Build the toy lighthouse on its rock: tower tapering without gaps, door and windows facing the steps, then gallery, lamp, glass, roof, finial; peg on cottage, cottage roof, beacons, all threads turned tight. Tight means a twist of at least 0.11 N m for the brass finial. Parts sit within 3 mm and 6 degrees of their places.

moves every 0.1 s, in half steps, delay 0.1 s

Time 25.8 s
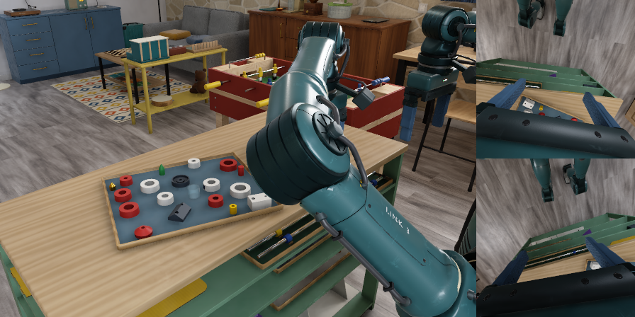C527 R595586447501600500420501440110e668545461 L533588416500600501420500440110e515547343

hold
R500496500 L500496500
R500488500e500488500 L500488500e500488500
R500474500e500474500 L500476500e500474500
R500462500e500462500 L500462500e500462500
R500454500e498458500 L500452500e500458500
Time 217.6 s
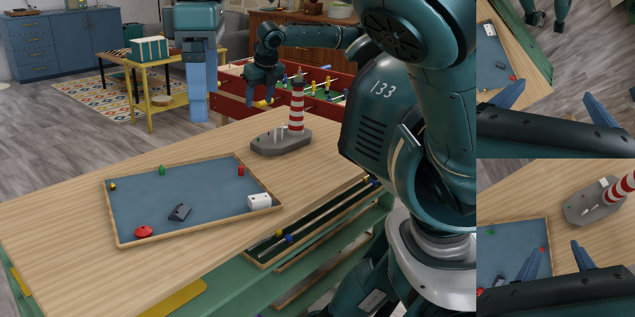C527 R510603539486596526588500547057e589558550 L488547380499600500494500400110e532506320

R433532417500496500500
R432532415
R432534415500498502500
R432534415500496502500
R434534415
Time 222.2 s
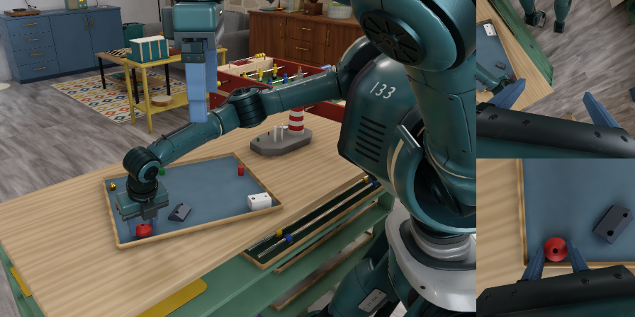C527 R439650452483596524583500556042e505586486 L488547380499600500494500400110e532506320

R505394507
R519398524
R537412547500502500500
R556436567
R567456579500504498500
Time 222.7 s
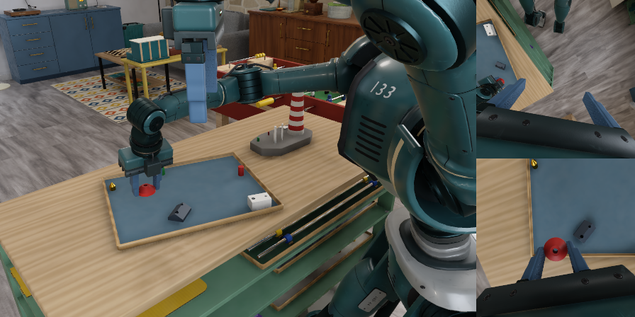C527 R444625458483596524583501555042e505575498 L488547380499600500494500400110e532506320

R572468585
R572468587500504498500e555480593
R572470587
R572468585500504498500
R574468585
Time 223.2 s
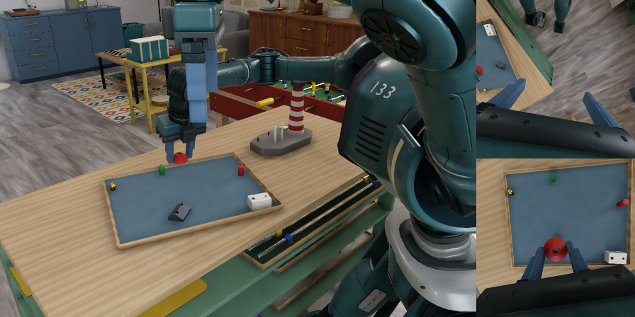C527 R462616480484596525585501553042e518570522 L488547380499600500494500400110e532506320

R572468587
R572470587500502498500
R572468585500504498500
R572468585
R572468585500504498500
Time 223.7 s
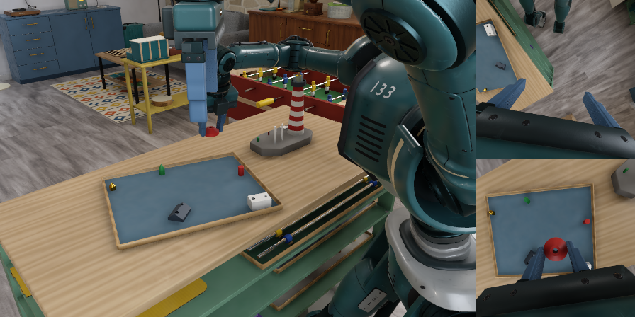C527 R481607503485596525586500551042e539566541 L488547380499600500494500400110e532506320

R572468585
R572466585500504500500
R573468583
R571468583500502498500
R570468585500502498500
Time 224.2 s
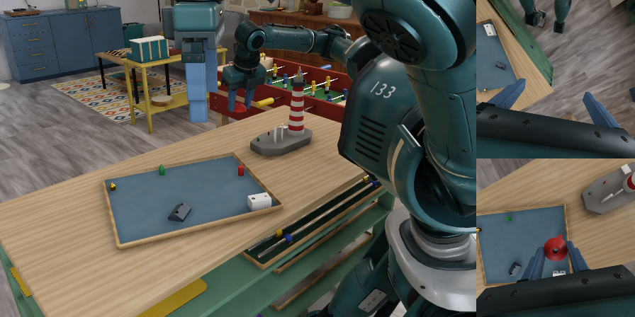C527 R499599525485596525587501549042e568561550 L488547380499600500494500400110e532506320

R570468585500504498500
R573466583
R571466583500504500500e588498484
R571468583
R570468585
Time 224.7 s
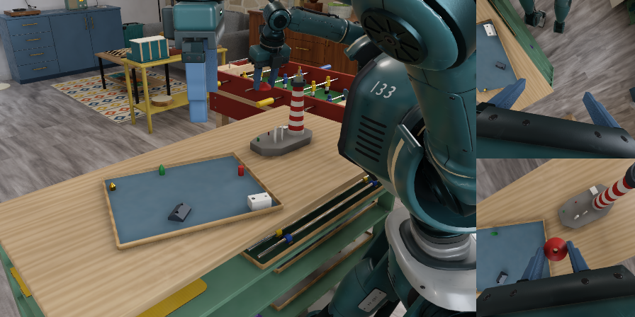C527 R518590547486596525588501547042e595557549 L488547380499600500494500400110e532506320

R572470585500502498500
R572472585500504498500
R572478585
R572486587502504500500e545504477
R572494587e539506478
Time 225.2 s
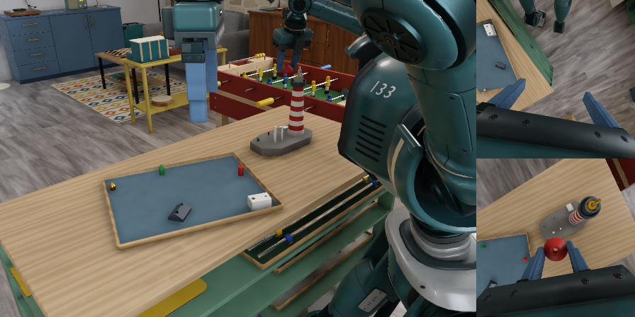C527 R537583570487596526589500545042e612557542 L488547380499600500494500400110e532506320

R571502583500502500500e528506483
R560504570
R546504554500502500500
R525502529
hold
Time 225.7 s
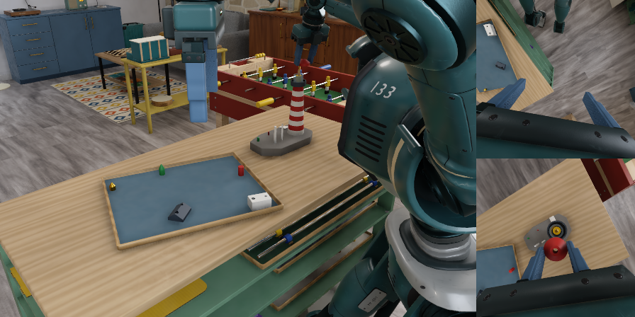C527 R552583588487596526590501543042e619559538 L488547380499600500494500400110e532506320

hold
hold
hold
R490502517
R484502534
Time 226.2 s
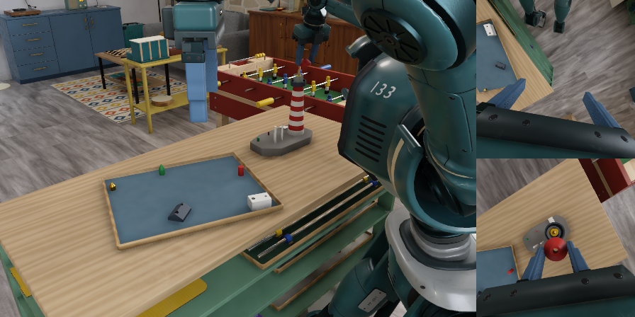C527 R552583589487596526590500543042e619558538 L488547380499600500494500400110e532506320

R483502538
R486502529
R492506513
R498510504
R500512498
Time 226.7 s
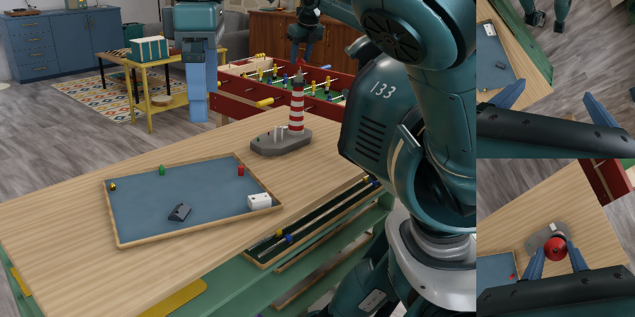C527 R549585596487596526590500543042e614557541 L488547380499600500494500400110e532506320

R500516498
R500524498
R502534500
R500538500
R498534500
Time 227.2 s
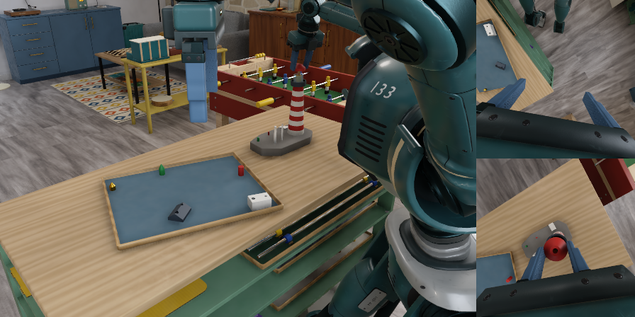C527 R549591595487596526590500543042e616558540 L488547380499600500494500400110e532506320

R498520500
hold
hold
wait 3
R498502500500500500515
hold
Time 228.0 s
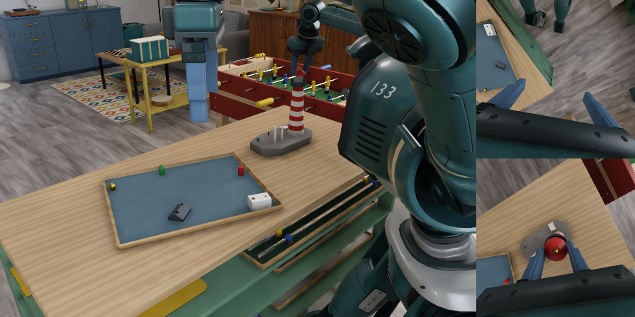C527 R549594596487596527590500543042e617558540 L488547380499600500494500400110e532506320

R500500500
hold
hold
hold
R503474492e500504500
R508450487e500500500
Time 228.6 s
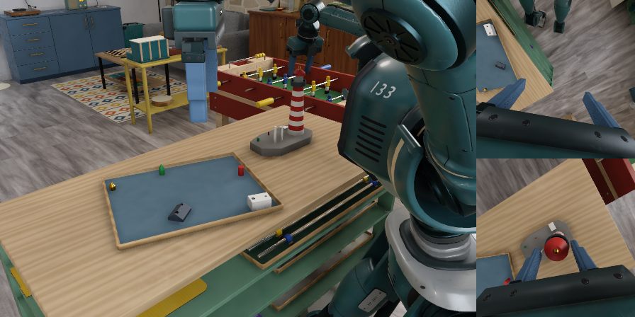C527 R549594595487596527590500543057e617558540 L488547380499600500494500400110e532506320

R508442485e498496502 Le500498498
R506454487
R503474492
R500490498
hold
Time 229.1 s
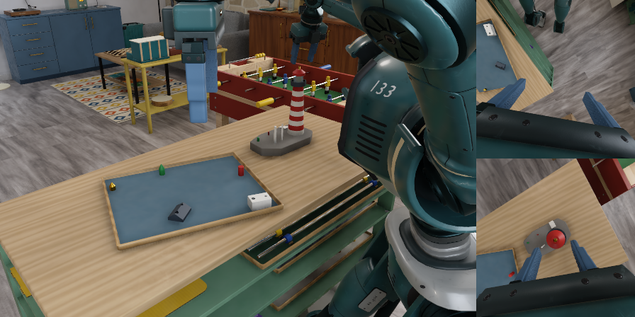C527 R550583592487595527590500543057e617558540 L488547380499600500494500400110e531506320

hold
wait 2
B500501501
B501501502
B502501502
B502501503
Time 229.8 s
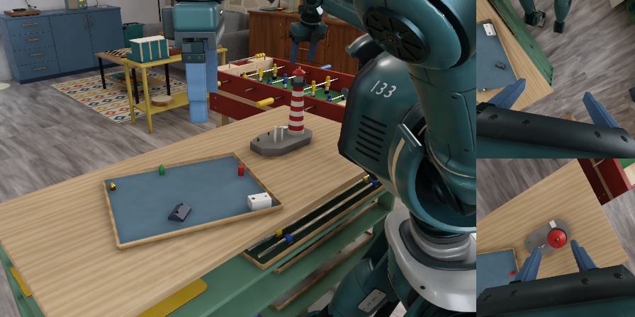C527 R550583592487596527590500543057e616558540 L488547380499600500494500400110e532506319

B502502503
B502502504
B502502504
B503502505
R500500500 B503503505
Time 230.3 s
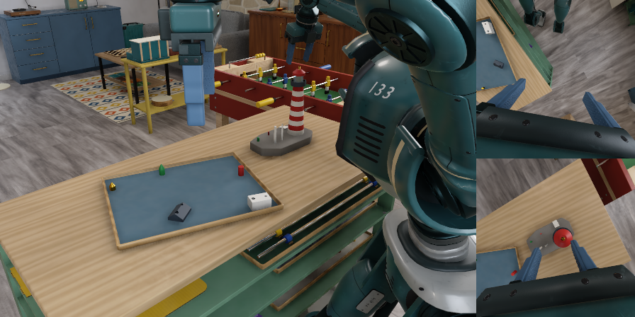C527 R546583591487596526590500544057e613558539 L487547377499600500496500400110e532506318

B504503505
B504503505
B504503506
B504503507
B504503507
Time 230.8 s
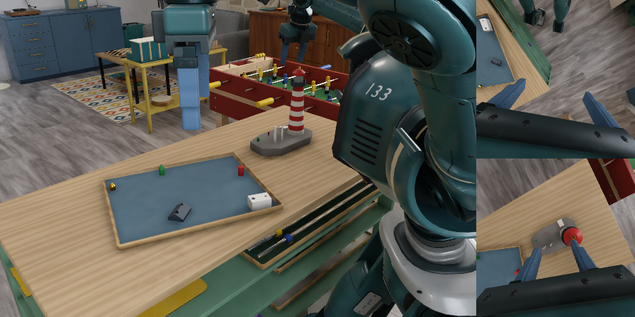C527 R540583588486596526589500546057e609558538 L486547374499600500498500400110e532506316

B504503507
B504503507
B504504507
B504504507
B505504507
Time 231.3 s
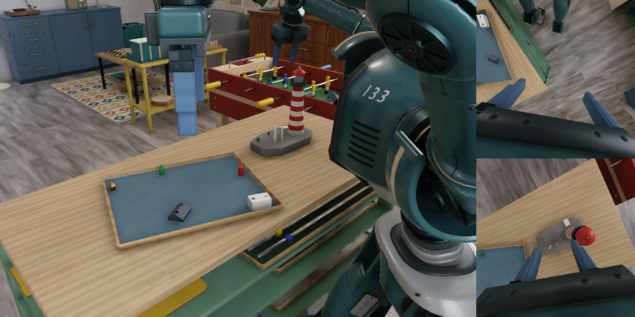C527 R534583585486596526587500548057e604558537 L485547370499600500500500400110e532506313

B505503507
B505503507
B504503507
B504504506
B504504506
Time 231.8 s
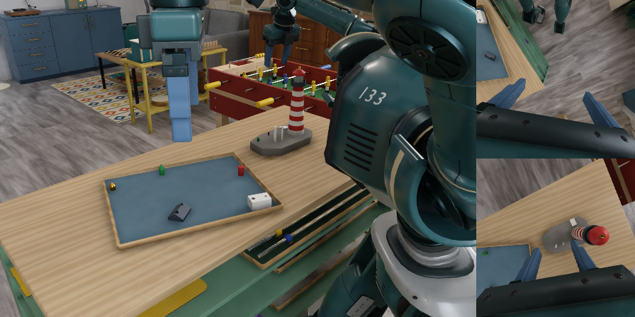C527 R527583582485596525586500551057e598558536 L484547366499600500503500400110e532506310

B504503506
B504502506
B503502506
B503503505
B503503505
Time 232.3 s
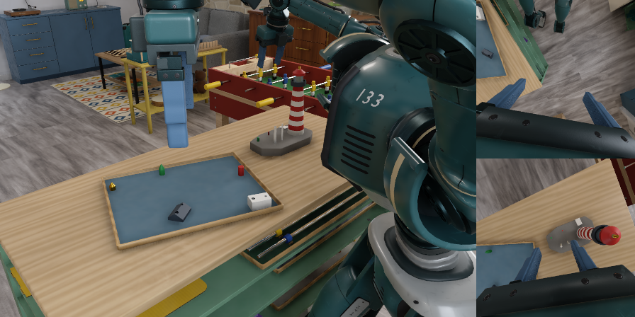C527 R521583580484596525585500553057e593558535 L483547362499600500505500400110e532506307

B503502504
B502502504
B502502503
B502502503
B502501503
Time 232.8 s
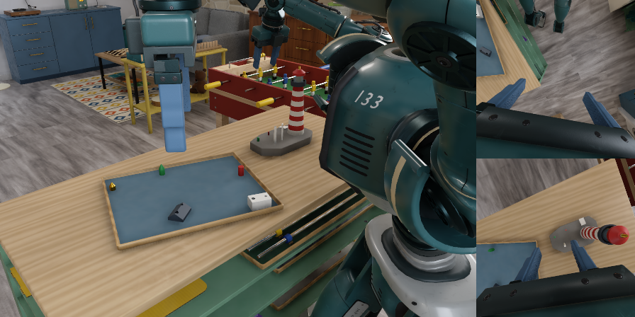C527 R518583578484596525584500554057e590558534 L482547360499600500506500400110e533506305

hold
hold
B500500501
B501501501
B501501502
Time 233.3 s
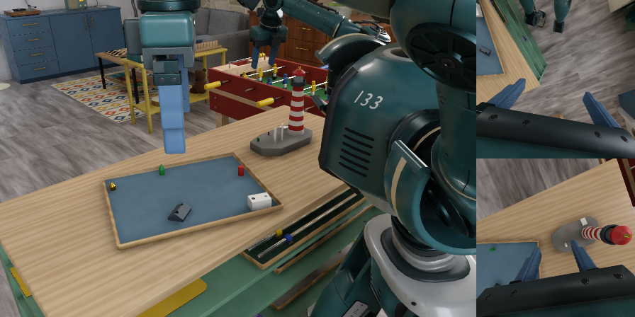C527 R517583577484596525584500554057e589558533 L482547359499600500507500400110e533506304

B502502503
B504503506
B505504508
B506505509
B507505510
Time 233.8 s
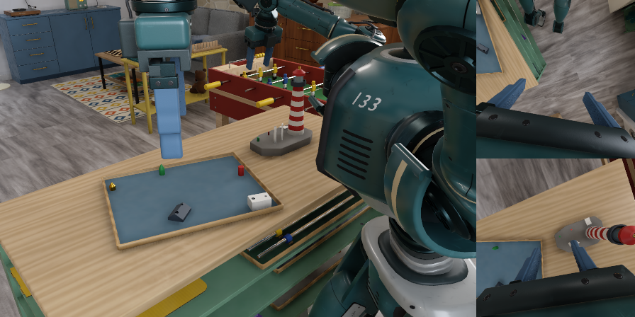C527 R512583574483596524583500556057e586558532 L481547355499600500509500400110e533506302

B508506512
B508506513
B508507513
B508507513
B508507513
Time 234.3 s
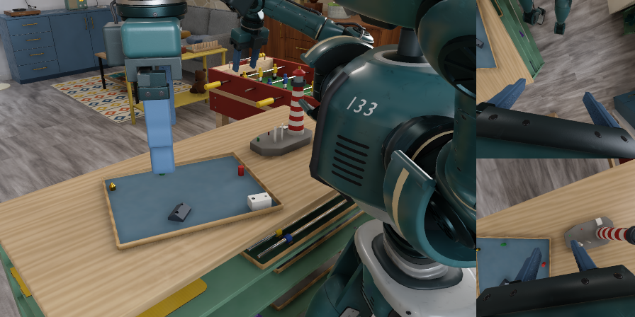C527 R501583568482596524580500559057e577558529 L480547348499600500513500401110e534506297

B507506512
B507505511
B506505510
B505504509
B504503507
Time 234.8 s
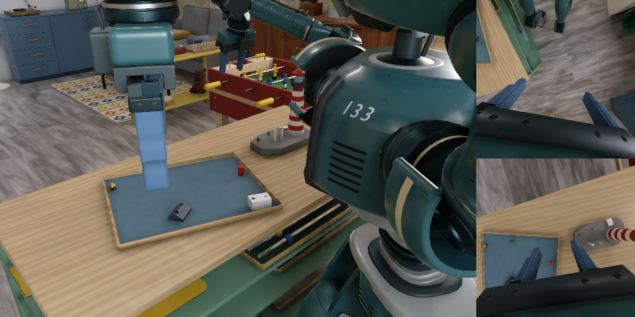C527 R491583561481596523578500563057e568558526 L479547341499600500517500401110e535506292

B503502504
B502501502
B502502503
B504504507
B505504509
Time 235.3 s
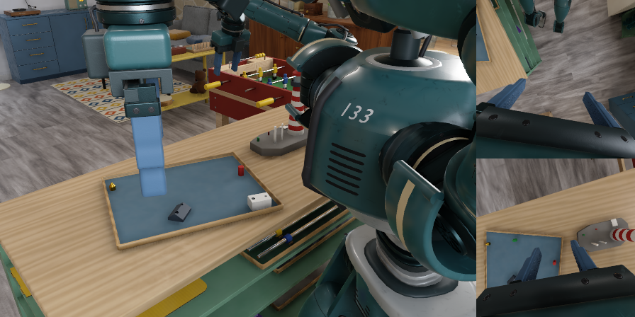C527 R487583559481596523577500564057e564558524 L479547338499600500519500402110e535506290

hold
hold
hold
hold
hold
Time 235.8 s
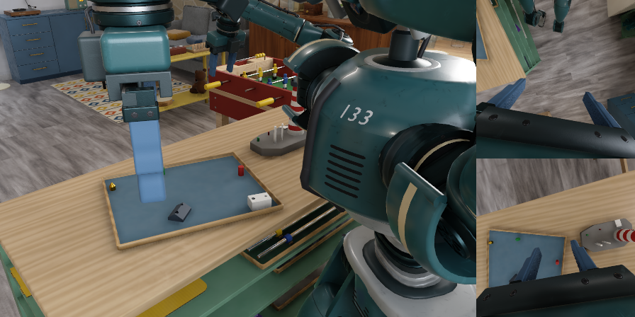C527 R484583557481596522576500565057e561558523 L479547336499600500520500402110e536506289

hold
hold
R476498485498514500470
R448496467496530498500
R423500452497542496500
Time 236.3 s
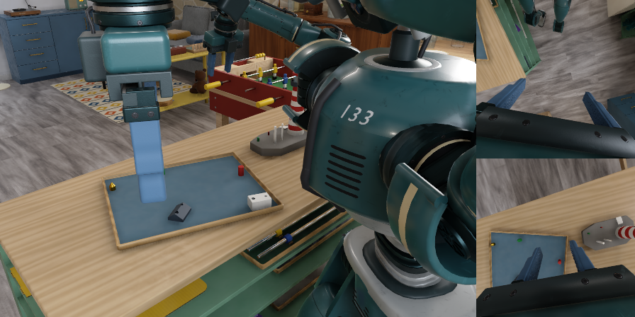C527 R481582555482596523580501560048e560557524 L479547336499600500520500402110e536506289

R416508446495550495500
R412520443494554497500
R414532443492554499500
R416544446492554499500
R420554448492554499500
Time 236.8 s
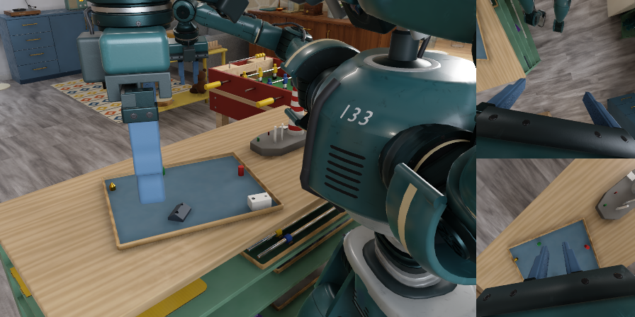C527 R459587540496598521598500519027e536556526 L479547336499600500520500402110e536506289

R423562450494552501500
R427568451494552501500
R429572453494550503500
R429574453494550503500
R431576453494550503500
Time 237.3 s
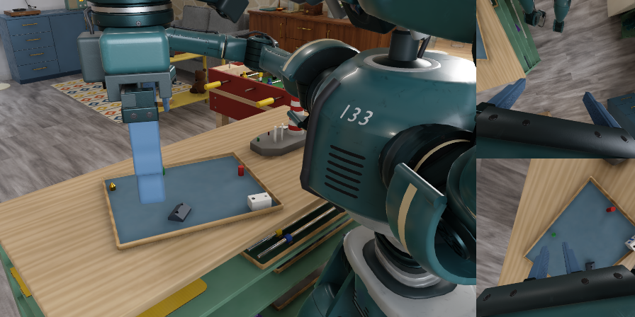C527 R439604527504599514596500472027e514561521 L479547336499600500520500402110e536506289

R431576453493550505500e433520468
R431576455493548505500
R429574455495548507500
R431576455495550505500
R429576455495550507500
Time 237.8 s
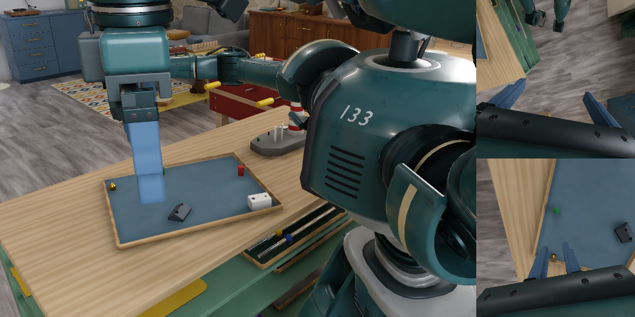C527 R421624515505600506574500433027e496567512 L479547336499600500520500402110e536506289

R427574453495548507500
R427568455497546508500
R438556462499540508500
R453540472499530506500
R473520487500516504500
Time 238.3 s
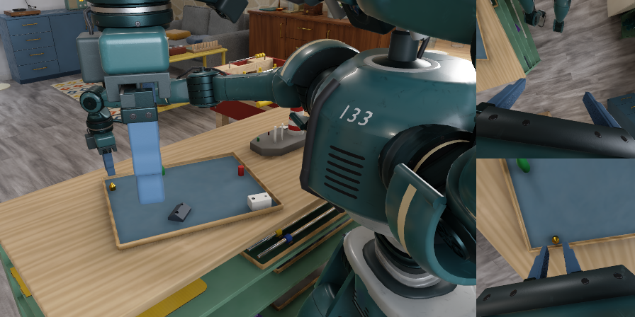C527 R404641504501600501542500409027e479575493 L478547336499600500520500402110e536506289

R491506495
hold
hold
R509524507
R517548512
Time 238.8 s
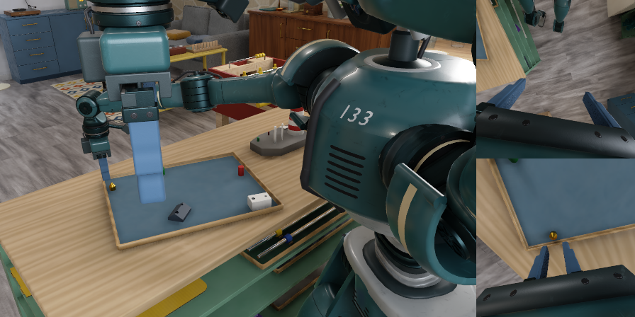C527 R402643503500600500538500407027e475576488 L479547336499600500520500402110e536506289

R515556512
R505548505
R500530498
hold
hold
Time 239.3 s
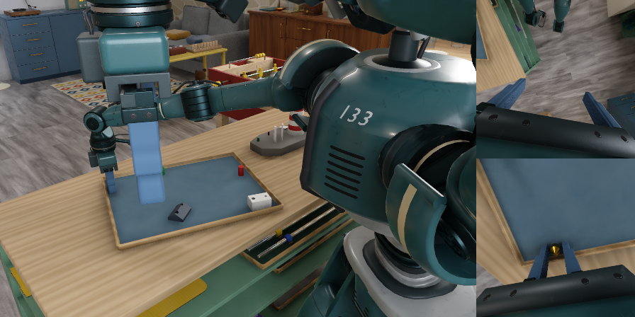C527 R405654505500600500538500407027e475582486 L478547336499600500520500402110e536506289

R500498502500500500473
hold
hold
R500500498
hold
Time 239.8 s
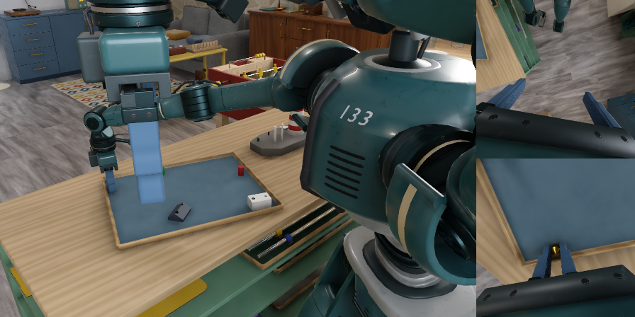C527 R405654505500600500538500407017e475581486 L479547336499600500520500402110e536506289

hold
hold
R500470502
R500438502
R500408502
